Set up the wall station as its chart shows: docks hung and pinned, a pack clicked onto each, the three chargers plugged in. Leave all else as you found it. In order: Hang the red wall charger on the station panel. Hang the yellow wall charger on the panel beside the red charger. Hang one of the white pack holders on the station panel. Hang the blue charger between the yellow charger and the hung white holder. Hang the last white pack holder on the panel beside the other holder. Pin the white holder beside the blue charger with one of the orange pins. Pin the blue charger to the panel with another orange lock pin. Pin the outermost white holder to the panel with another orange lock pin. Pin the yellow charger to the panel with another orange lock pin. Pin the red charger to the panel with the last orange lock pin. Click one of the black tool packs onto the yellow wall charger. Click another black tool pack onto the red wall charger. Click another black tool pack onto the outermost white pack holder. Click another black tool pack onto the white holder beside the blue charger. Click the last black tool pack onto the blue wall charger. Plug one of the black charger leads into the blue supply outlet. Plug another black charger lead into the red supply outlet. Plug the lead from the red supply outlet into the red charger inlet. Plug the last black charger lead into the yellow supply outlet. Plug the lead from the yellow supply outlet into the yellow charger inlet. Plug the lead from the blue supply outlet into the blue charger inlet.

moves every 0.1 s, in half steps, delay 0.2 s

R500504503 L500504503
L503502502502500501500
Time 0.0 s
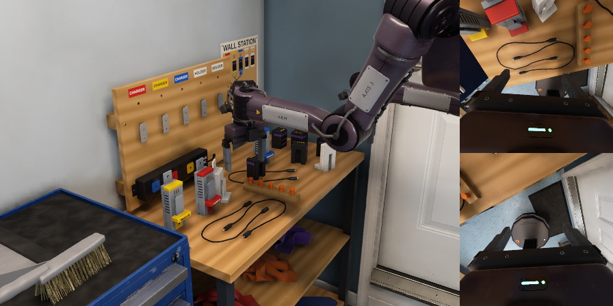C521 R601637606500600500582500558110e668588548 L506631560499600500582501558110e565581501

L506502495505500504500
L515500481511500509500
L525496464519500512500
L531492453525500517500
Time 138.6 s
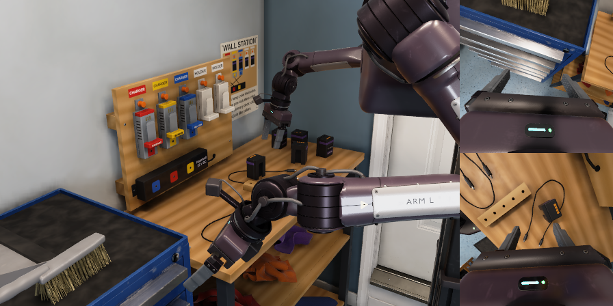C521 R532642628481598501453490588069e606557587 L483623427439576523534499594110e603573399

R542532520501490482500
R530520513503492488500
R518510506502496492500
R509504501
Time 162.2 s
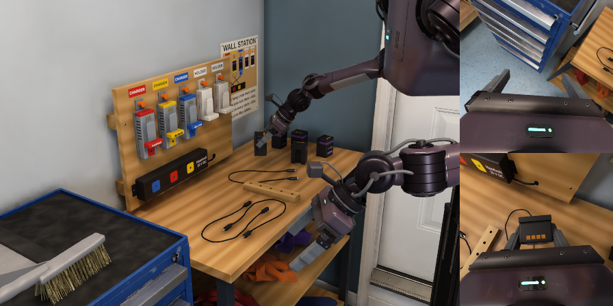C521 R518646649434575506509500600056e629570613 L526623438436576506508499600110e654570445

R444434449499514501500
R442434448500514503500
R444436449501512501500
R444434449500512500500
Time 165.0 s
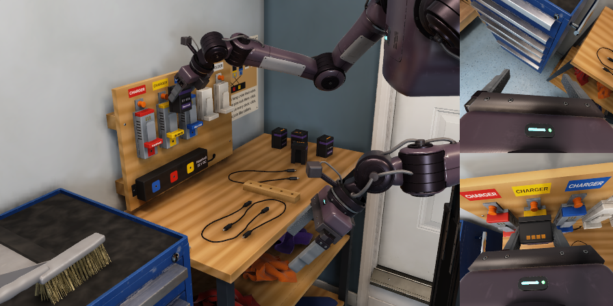C521 R456587594445574538557500582056e576571597 L526623438436576506508499600110e654570445

hold
R500502503
R493504507
R486506511
R483510514
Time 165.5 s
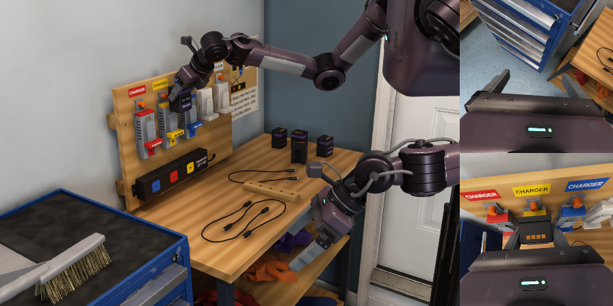C521 R456587594445574538557500582056e575571597 L526623438436576506508499600110e654570445

R489516511499500499500
R497522506
R503534503
R504548504 L506504508
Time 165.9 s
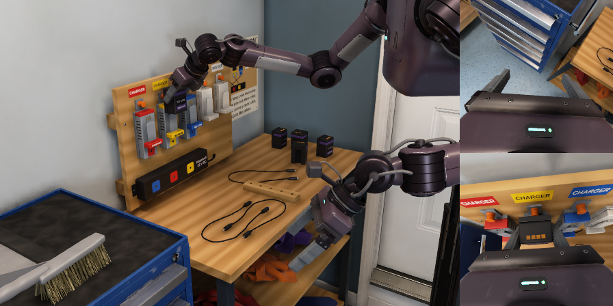C521 R452590596445575538557500582056e573569597 L526623438436576506508499600110e654570445

R504560504
R504566504
R504564504
R504554504
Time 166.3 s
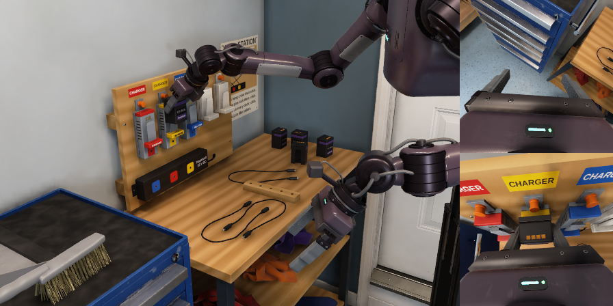C521 R452599596445575538557500582056e574570598 L526622438436576506508499600110e654570445

R504534504
hold
hold
hold
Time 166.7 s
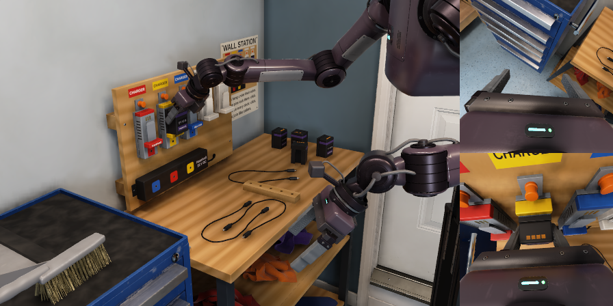C521 R452606596444574538557500582056e574569598 L527622438435576506508499600110e654570445

R504522504
R506510503499500499500
R506500503
R507490501
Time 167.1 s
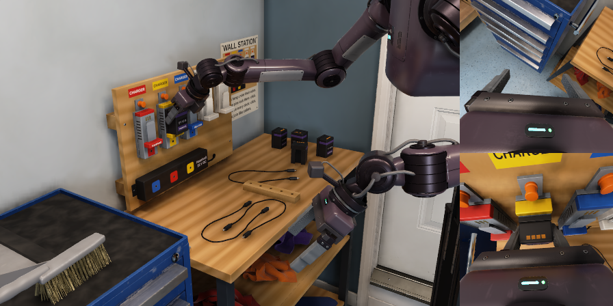C521 R452606596444574539557500582056e574570598 L526623438436576506508499600110e653570445

R507488501499500501500
R506488500499500501500
hold
hold
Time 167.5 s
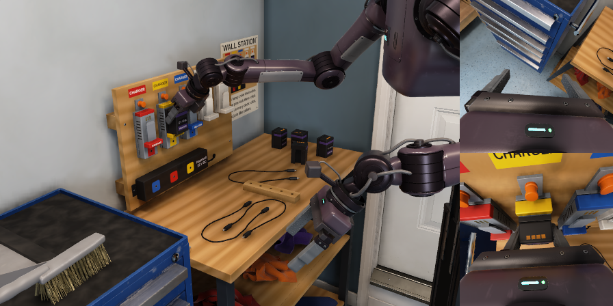C521 R452606596445574538557500582056e575570598 L526623438436576506508499600110e654570445

R504490501499500501518
hold
hold
hold
hold
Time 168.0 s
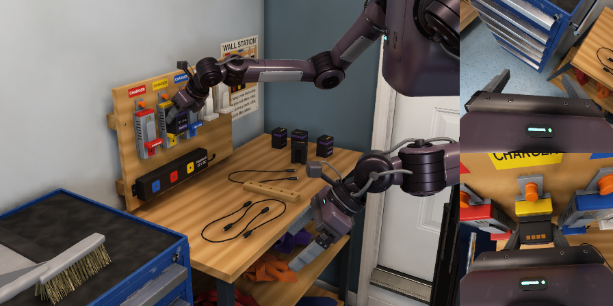C521 R452605596445574538557500582056e575570598 L526622438436576506508499600110e654569445

hold
hold
hold
hold
